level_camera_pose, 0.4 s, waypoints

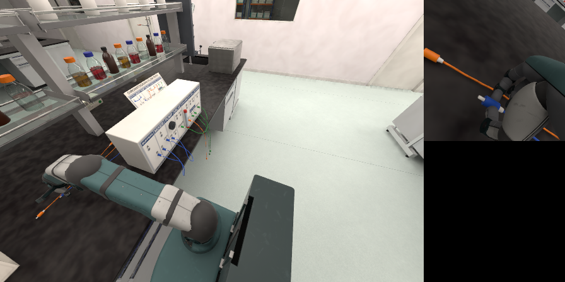R -762 724 318, -4 99 -10, -91 0 42, 0, tips 17 35 106, 20 56 108, 7 43 65. Base. Head -66 46. Camera 1559, 0 72 70, 100 0 0
R309681329496599490409500542000t500500500i500500500m500500500 B500500500 E500500

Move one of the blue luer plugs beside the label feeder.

R310678329t503517490i502484489m500501498 E501500
